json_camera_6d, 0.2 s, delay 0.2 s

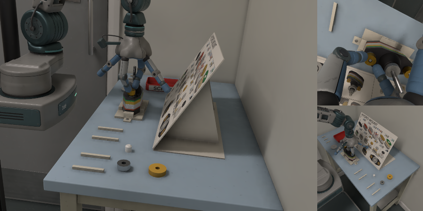R -85 -64 1022, -8 93 37, 47 -29 83, 20, tips 0 -20 157, 124 0 138, 0 20 157, -124 0 138. Base. Camera 430, 7 -93 -37
{"arm": {"position": [-0.085, -0.064, 1.022], "rotation": [-0.882, -0.235, 0.409, 0.466, -0.294, 0.834], "gripper": 0.020, "thumb": [0.000, -0.020, 0.157], "index": [0.124, 0.000, 0.138], "middle": [0.000, 0.020, 0.157], "ring": [-0.124, 0.000, 0.138]}, "base": [0.000, 0.000, 0.000]}

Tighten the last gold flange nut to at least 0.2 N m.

{"arm": {"position": [-0.086, -0.062, 1.024], "rotation": [-0.639, -0.336, 0.692, 0.765, -0.184, 0.618], "gripper": 0.012, "thumb": [0.000, -0.015, 0.157], "index": [0.124, 0.000, 0.138], "middle": [0.000, 0.017, 0.156], "ring": [-0.124, 0.000, 0.138]}, "base": [0.000, 0.000, 0.000]}
